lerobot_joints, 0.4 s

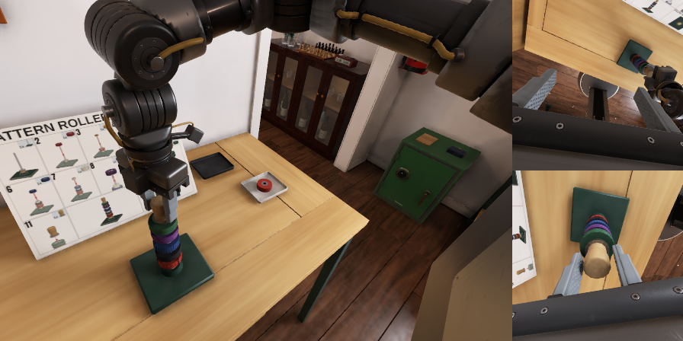R joints 99 7 -111 92 -70 8 74, 519 -65 220, 0 0 -100, -98 -20 0, 42. L joints 136 8 -128 76 -74 51 150, 571 158 513, 0 0 -100, 0 -100 0, 110. Torso joints 843. Camera 205 89 582, 45 -64 -62, -76 -64 11
{"right_j1.pos": 99.2, "right_j2.pos": 7.2, "right_j3.pos": -110.6, "right_j4.pos": 92.4, "right_j5.pos": -70.0, "right_j6.pos": 8.3, "right_j7.pos": 73.5, "right_grip.pos": 38, "left_j1.pos": 136.0, "left_j2.pos": 7.6, "left_j3.pos": -128.4, "left_j4.pos": 76.2, "left_j5.pos": -73.7, "left_j6.pos": 51.1, "left_j7.pos": 150.1, "left_grip.pos": 100, "t1.pos": 843.1}

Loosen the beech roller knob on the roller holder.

{"right_j1.pos": 98.7, "right_j2.pos": 7.2, "right_j3.pos": -109.9, "right_j4.pos": 91.9, "right_j5.pos": -71.0, "right_j6.pos": 8.1, "right_j7.pos": 127.3, "right_grip.pos": 38, "left_j1.pos": 135.9, "left_j2.pos": 7.5, "left_j3.pos": -128.4, "left_j4.pos": 76.2, "left_j5.pos": -73.7, "left_j6.pos": 51.1, "left_j7.pos": 150.1, "left_grip.pos": 100, "t1.pos": 843.6}
